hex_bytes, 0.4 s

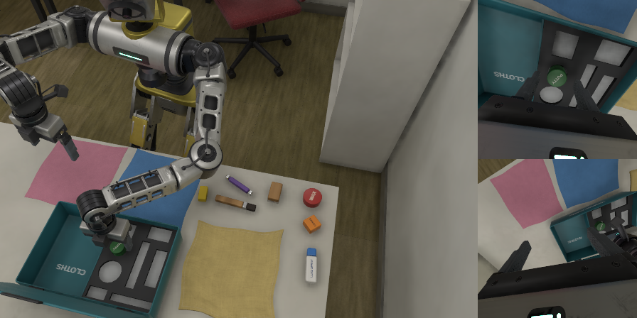R -464 822 604, 0 100 0, 92 0 -39, 110. L -334 1033 439, 0 100 0, 98 0 -21, 64. Base. Camera 1132, 0 82 57, 100 0 0

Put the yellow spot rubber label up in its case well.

8008008008008008000008B988458A8457CF92169E800800800
